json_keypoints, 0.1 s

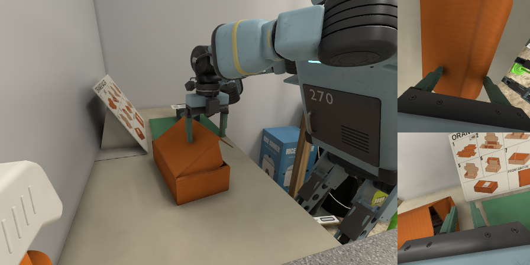R 530 -268 134, 93 4 -36, 2 -100 -7, 30. L 520 -44 143, 2 1 -100, -100 -10 -2, 94. Base. Camera 704 481 377, -27 -89 -38, -96 30 -1
{"right": {"points": [418.2, -272.8, 177.6, 529.5, -242.7, 136.0, 530.6, -292.4, 132.7]}, "left": {"points": [517.0, -44.6, 262.7, 462.6, -49.1, 141.5, 576.5, -38.0, 144.1]}, "base": [0.0, 0.0, 0.000]}

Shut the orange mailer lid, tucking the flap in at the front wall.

{"right": {"points": [418.4, -272.9, 177.6, 529.6, -242.8, 135.9, 530.7, -292.4, 132.6]}, "left": {"points": [519.3, -44.8, 259.5, 490.3, -47.0, 137.3, 564.3, -39.7, 142.3]}}
